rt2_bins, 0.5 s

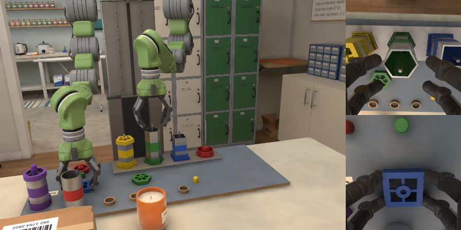R 564 -240 888, 0 0 -100, 0 100 0, 45, tips 19 -30 146, 18 31 146, -18 30 146, -18 -31 146. L 460 4 1025, 1 0 -100, 0 100 0, 53, tips 18 35 146, 18 -35 147, -18 -34 146, -18 34 146. Base. Camera 1380 -141 1335, -93 21 -30, 23 97 -3

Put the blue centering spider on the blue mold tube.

0 127 162 168 128 128 126 195 128 129 128 128 127 128 128 127 128 128 129 128 163 196 144 128 128 56 143 128 128 128 128 128 128 128 128 128 128 128 128 128 128 128
